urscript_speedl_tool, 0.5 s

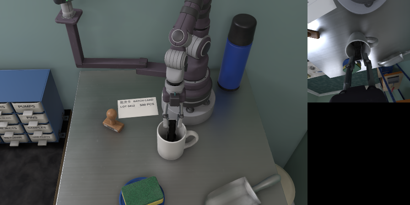R 49 654 496, 0 98 -17, 100 0 -1, 22. Camera 788, 0 76 65, 100 0 0

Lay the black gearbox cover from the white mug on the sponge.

speedl(in_tool([0.000, 0.000, 0.000, 0.00, 0.00, 0.00]), a=5)
rq_move(230)
